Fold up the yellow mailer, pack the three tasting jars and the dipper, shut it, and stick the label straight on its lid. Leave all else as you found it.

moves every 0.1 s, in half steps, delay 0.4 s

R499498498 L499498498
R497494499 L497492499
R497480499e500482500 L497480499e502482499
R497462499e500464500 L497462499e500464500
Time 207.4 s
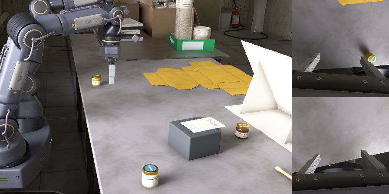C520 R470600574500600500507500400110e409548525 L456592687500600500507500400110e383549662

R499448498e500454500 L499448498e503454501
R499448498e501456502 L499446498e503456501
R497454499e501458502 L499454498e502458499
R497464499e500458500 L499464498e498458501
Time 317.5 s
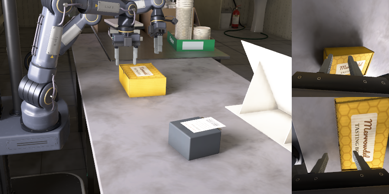C520 R480601629500600500597500525065e422531577 L515596669504592462526463411040e436556682

R665472534572556465500 L497498499
R668458517570554466500
R667446492570554466500
R660438472568552467500
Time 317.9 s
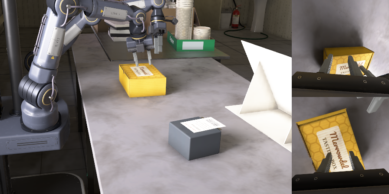C520 R507602641525589538597478488031e428533577 L515596669504592462526463411040e436556682

R629442458558544472500 L497498499
R592452456542534477500
R571458459535528481500
R571462454534528483500
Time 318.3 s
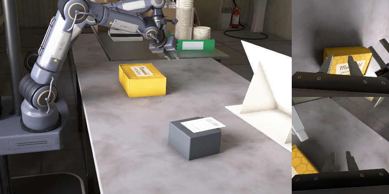C520 R541593641560555558578476442029e439537573 L515596669504592462526463411040e436556681

R580466437534532483500
R588464415533540482500
R582488394517544490500e541550460
R559532383488546503500e511506514
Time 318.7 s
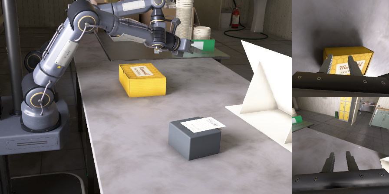C520 R558585633578530554560485422029e449544560 L515596668504592462526463411040e436556681

R540566372463550516500e497480553
R522572361451552523500e497480557
R508570347449554527500
R492566335446558531500
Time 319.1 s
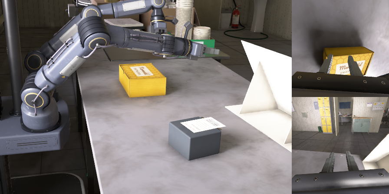C520 R574582615592518535537493407029e456553551 L515596668504593462526463411040e436556681

R475550332442558532500
R455530329439562534500
R436510331439564534500
R423488346438564532500
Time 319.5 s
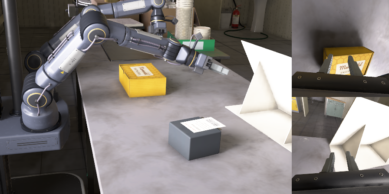C520 R578599581590540484501460408029e457551561 L515596668504593462526463411040e436556681

R413470360436564533500
R404450375436564533500
R410446401445556529500
R445462446468534516500
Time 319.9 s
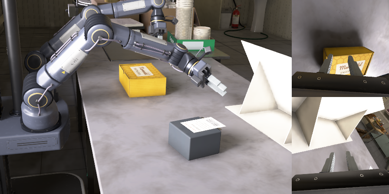C520 R567603547562540432480424438029e460553565 L515596668503593462526463411040e436556681

R479482484
hold
hold
hold
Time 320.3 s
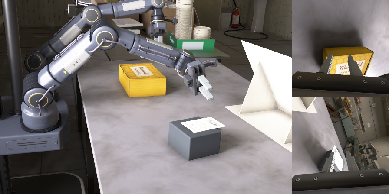C520 R551595526525519405481405477029e464557569 L515596668503593462526463411040e436556681

hold
R499496503
hold
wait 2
R495526494500502500500
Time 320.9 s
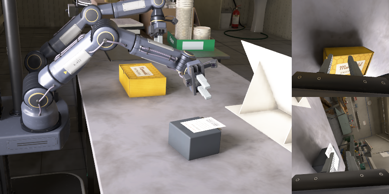C520 R551594526524517405481404478029e464557569 L515596668503592462526463411040e436556681

R492556484500504500500
R495568471498504501500
R499558465
R499534474500502500500
hold
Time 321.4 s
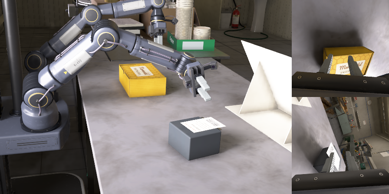C520 R551600525523517404481404478029e466559569 L515596668504592462526463411040e436556681

hold
hold
R498498501
R499498498
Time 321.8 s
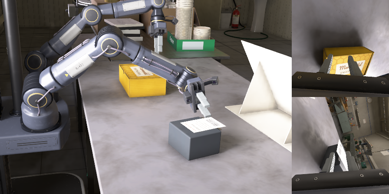C520 R551608520521517404481404479029e468563567 L515596668503593462526463411040e436556681

R502500486
R504504471
R505506464
R504504467
R503500479
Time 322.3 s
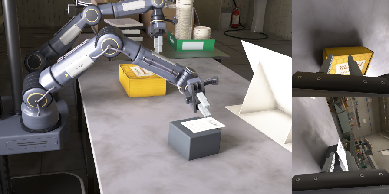C520 R551608519521517404481404479029e468563567 L515596668503592462526463411040e436556681

R500500487
hold
hold
R498498501499500498470
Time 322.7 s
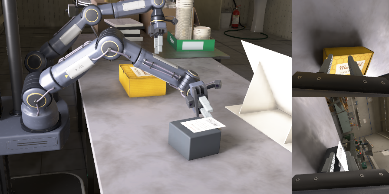C520 R552609512521517404481404479029e469565564 L515596668503593462526463411040e436556681

hold
hold
hold
hold
hold
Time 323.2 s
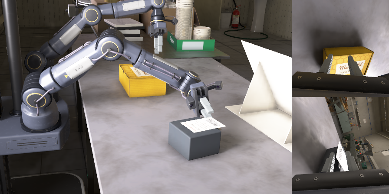C520 R553610512521517404480404479029e469565564 L515596668503593462526463411040e436556681

hold
hold
R498492501 L500498462513500496496
R499480503 L502496426528500489500e480470427
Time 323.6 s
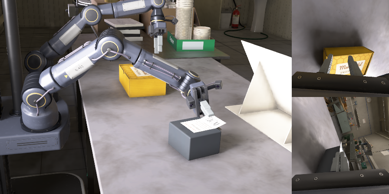C520 R553609512521516404480404480000e469565564 L515596668504592462526463411040e436556681

R502458504 L500492404535500485500
R507442510502496499500 L500492407537498484500
R511432532500484500500 L503494410535498485500
R512434557500468500500 L502492412533500486500
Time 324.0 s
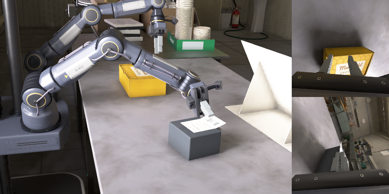C520 R553608512521516404480404480000e469564564 L516596664505594468525467409040e435553675

R495454573500452500500 L499494447522500490500
R474478579500442500500 L498496481
R459492591500432500500
R452498599500426500500
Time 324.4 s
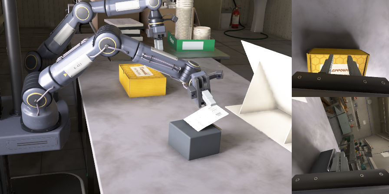C520 R555597516529517406482404478000e463557564 L517595644515599493524489404036e431551657

R448502605500422500500
R446502608500422500500
R444500609500422500500
R443500607502424499500
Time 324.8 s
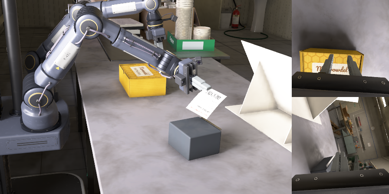C520 R550592533566517426493404472000e443541559 L517595639518598500524495403036e430551654

R443500603500426500500
R448500590500434500500
R452498581500442500500
R453498578500444500500
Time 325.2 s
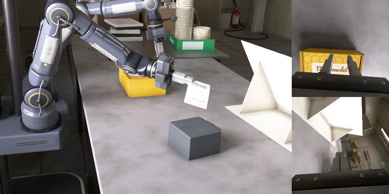C520 R539593555594516472508404473000e423534550 L517595639518598499524495403036e430551654

R452498576500446500500
R452500574500446500500
R448498581500442500500
R441498589500436500500
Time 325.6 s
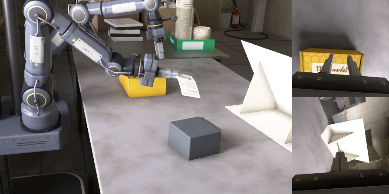C520 R528593573597516516520404479000e412533546 L517595639518598499524495403036e430551654

R434498594500432500500
R426500600500426500500
R422500600499422498500
R419500599499420498500
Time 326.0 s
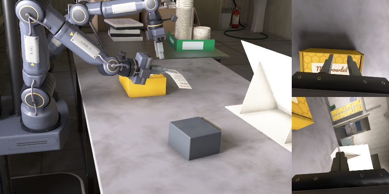C520 R517593589584517552526404488000e410533545 L517595639518598499524495403036e430551654

R418498597502420499500
R415498596502420499500
R432498575500438500500
R465498537500468500500
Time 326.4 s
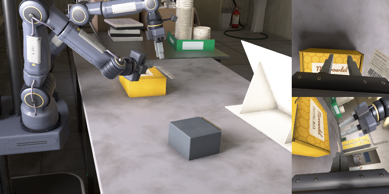C520 R502594609546517587528404504000e417534545 L517595639518598499524495403036e430551654

hold
R498498501
hold
hold
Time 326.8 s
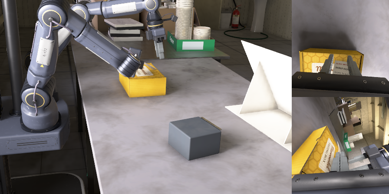C520 R487594626501517599524404516000e428536548 L517595639518598499524495403036e430551654

hold
L498500505
R499498503
hold
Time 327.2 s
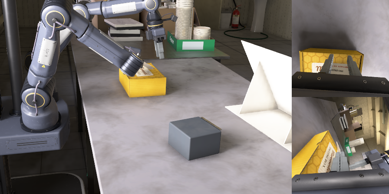C520 R487594626499517599524404516000e428537548 L517595639519598499524495403036e430551654

hold
hold
R496518502 L494502501
R496538502 L488506499
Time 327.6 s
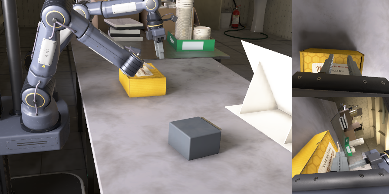C520 R487594626500517599524404516000e428537548 L517595640518598499524495403036e430551654

R496548502 L486510498
R498542501 L484514499
R498530501 L486514498
R498520501 L486512498
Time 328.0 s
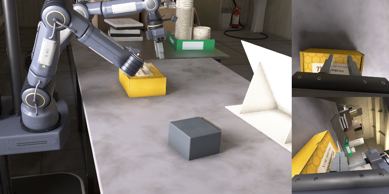C520 R487596626500517599524404516000e430537548 L516595640518598499524495403036e429550654

R496510502
L495502503
hold
hold
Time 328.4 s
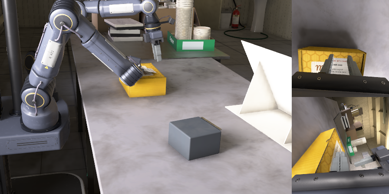C520 R487604626500516599524404516000e435539548 L514598639519598499524495403036e426547654

hold
hold
hold
hold
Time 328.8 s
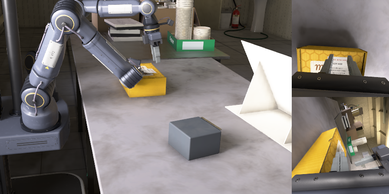C520 R487605626500516599524404516000e436540548 L513599639518598499524495403036e425547654

hold
L486518498505498502500
L476536496511498504500
L478540495
L486530498
R498498501 L493524499
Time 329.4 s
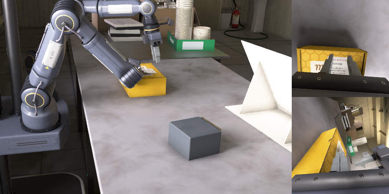C520 R487605626500517599524404516000e436540548 L513599639518598499524495403036e425546654

L496518500
L498516501
R498498501500502500512 L498510501
L498506501
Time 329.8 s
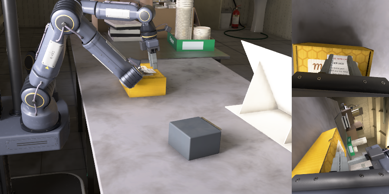C520 R487605626500517599524404516000e436540548 L509607638517599504525500403036e423545652

R496496502
hold
hold
hold
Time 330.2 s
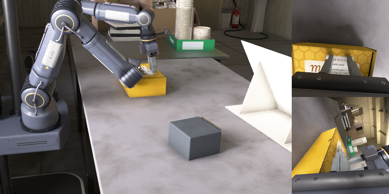C520 R487605626500516599524404516000e435539548 L509609638517598504525500403036e423546652

hold
hold
hold
R498496487
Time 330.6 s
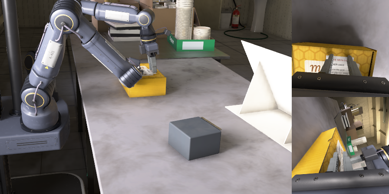C520 R487605626501516599524404516012e435539548 L509610638517598504525500403036e423546652

R500490469 L498502501
R508474434 L494492501
R515456406 L484480499
R523440391 L458480491
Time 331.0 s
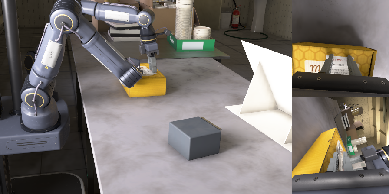C520 R487604626500516599524404516012e435539548 L509610638517598504525500403036e423546652

R528434398500498500540 L438492486
R533432402500498500540 L450506489
R531436407500500500540 L476516496
R520456439500500500540 L493518499
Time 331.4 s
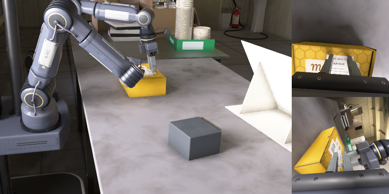C520 R489598611501517599524404516012e428538545 L507607638517599504525500403036e420543652

R506482480500500500540 L496510500
R498496501502500499533 L494492501e494500492
R497500504 L484480499e486496494
L460480490e467484500
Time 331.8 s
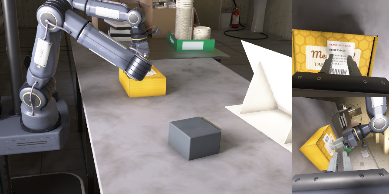C520 R496585591500517599524404516020e427538543 L499609635517598504525500403036e414540652

L438492486e452474507
L449508491
L474516497
L493516499
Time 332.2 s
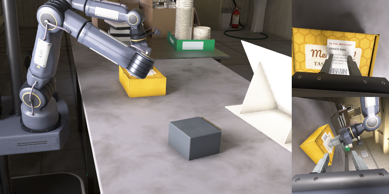C520 R496584590500516599524404516060e428538543 L497608635517598504525500403036e411538652

L497512499
hold
L498496505500500500523
L493458521496500500500
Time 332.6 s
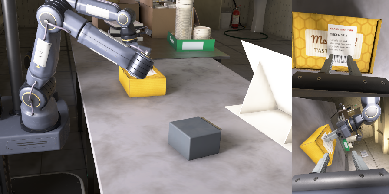C520 R496584590500516599524404516060e428538543 L489610633517598504525500403036e406536653

L489414545493500499500
L482400573486502498500
L476412594482504500500
L474424603480504501500
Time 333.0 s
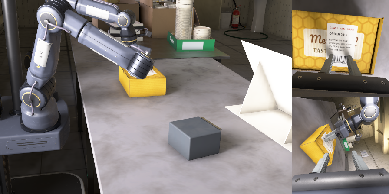C520 R496585590500516599524404516060e428538543 L489610633517599504525500403036e405535654

L475426601482502500500
L484454563488502499500
R498498501 L492482524
hold
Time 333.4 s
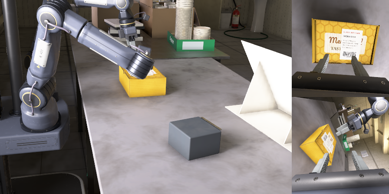C520 R496584590500516599524404516060e428538543 L485591649517598493523489403060e397531670

hold
hold
hold
hold
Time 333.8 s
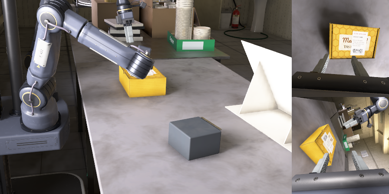C520 R496584590500516599524404516060e428538543 L483583660518597486522482404060e394530676

L499500498
hold
hold
hold
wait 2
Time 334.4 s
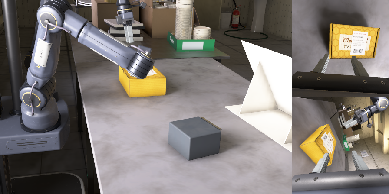C520 R496584590500516599524404516060e428538543 L483583659518597486522483404060e395530675

hold
hold
hold
hold
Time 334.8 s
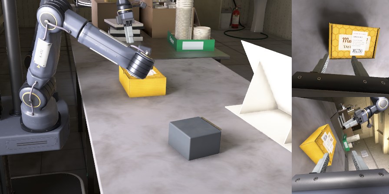C520 R496584590500516599524404516060e428538543 L483583659518597486522483404060e395530675

hold
hold
hold
hold
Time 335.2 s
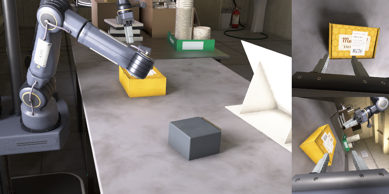C520 R496584590500516599524404516060e428538543 L483583659518597486522483404060e395530675

done
